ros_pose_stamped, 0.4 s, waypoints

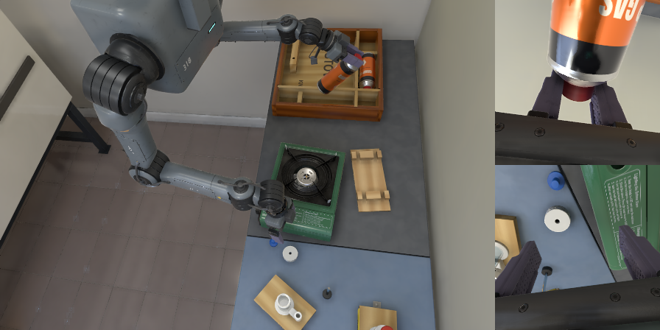R 383 -212 147, 16 0 -99, 0 100 0, 94. L 419 418 284, 79 22 -57, -26 96 0, 34. Base. Camera 576 -583 1262, -31 41 -86, 90 41 -13
right_pose: {position: {x: 0.3828, y: -0.2120, z: 0.1471}, orientation: {x: -0.001, y: 0.997, z: 0.000, w: 0.078}}
right_gripper: {position: 0.0940}
left_pose: {position: {x: 0.4186, y: 0.4184, z: 0.2838}, orientation: {x: -0.117, y: 0.878, z: 0.062, w: 0.461}}
left_gripper: {position: 0.0339}
base: {forward: 0.0000, left: 0.0000, turn_left: 0.000}

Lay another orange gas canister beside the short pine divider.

right_pose: {position: {x: 0.3829, y: -0.2118, z: 0.1470}, orientation: {x: -0.001, y: 0.997, z: 0.000, w: 0.078}}
left_pose: {position: {x: 0.4182, y: 0.4177, z: 0.1530}, orientation: {x: -0.127, y: 0.955, z: 0.034, w: 0.265}}
left_gripper: {position: 0.0002}
base: {forward: 0.0001, left: -0.0001, turn_left: 0.000}
